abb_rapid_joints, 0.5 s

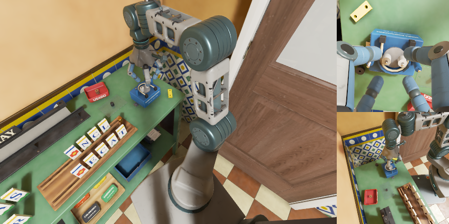R joints 55 -64 11 93 0 76 -63, 525 -78 139, 0 0 -100, 30 95 0, 54, tips 0 -37 158, 36 0 157, 0 37 157, -36 0 157. Torso joints 513. Base. Camera 3 126 635, 50 -31 -81, -52 -85 0
MoveAbsJ [55.2,-64.0,11.5,92.5,-0.3,75.9,-63.4], vmax, fine, tool0;
g_MoveTo 54.5;
Set_thumb [0.0,-36.5,157.7];
Set_index [36.1,0.0,157.5];
Set_middle [0.0,36.9,157.4];
Set_ring [-35.9,0.0,157.1];
Set_torso [513.0];
Set_base [0.0,0.0,0.0];

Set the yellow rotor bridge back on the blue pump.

MoveAbsJ [68.6,-67.8,12.6,95.1,0.0,72.3,-95.0], vmax, fine, tool0;
g_MoveTo 55.1;
Set_thumb [0.0,-36.9,157.7];
Set_index [36.9,0.0,157.4];
Set_middle [0.0,37.3,157.2];
Set_ring [-36.6,0.0,157.0];
